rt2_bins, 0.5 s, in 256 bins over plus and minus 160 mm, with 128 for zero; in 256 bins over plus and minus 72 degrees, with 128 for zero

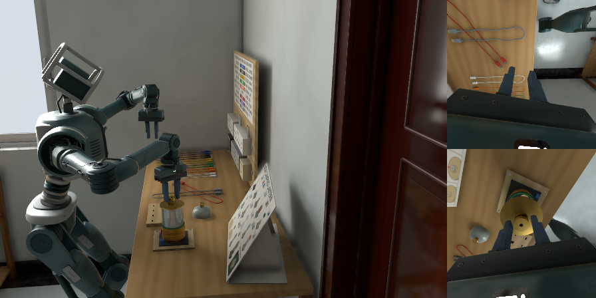R 422 -269 178, 0 0 -100, -82 -57 1, 37. L 340 231 281, 0 0 -100, -97 26 0, 27. Base. Camera 440 -1783 805, 11 95 -29, 99 -12 -1

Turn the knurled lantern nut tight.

0 128 128 128 129 128 235 170 128 128 128 128 128 128 193 128 128 128
